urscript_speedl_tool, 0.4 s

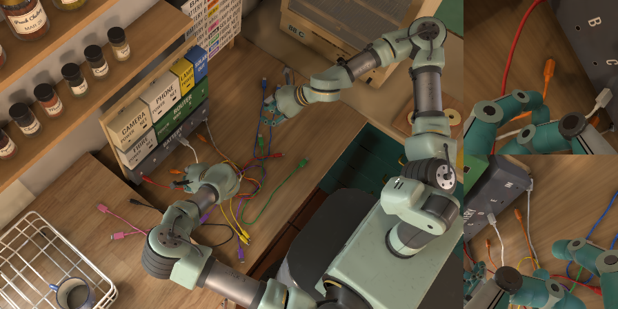R 125 1164 733, -62 77 16, 75 64 -19, 31, tips 0 28 103, 18 10 147, -18 11 147. L -105 1269 562, -45 79 41, -58 -61 54, 12, tips 0 -27 100, 7 -2 146, -7 -4 146. Base. Camera 1333, 2 89 45, 100 -2 0

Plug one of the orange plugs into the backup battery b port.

speedl(in_tool([0.000, 0.000, 0.000, 0.00, 0.00, 0.00]), a=5) # right
rq_move(199) # right
set_thumb([0.000, 0.000, 0.000]) # right
set_index([0.000, 0.000, 0.000]) # right
set_middle([0.000, 0.000, 0.000]) # right
speedl(in_tool([0.004, 0.001, 0.007, -0.01, -0.01, 0.02]), a=5) # left
rq_move(235) # left
set_thumb([0.000, -0.003, 0.004]) # left
set_index([0.000, 0.000, 0.000]) # left
set_middle([0.000, 0.000, 0.000]) # left
set_base([0.000, 0.000, 0.000])
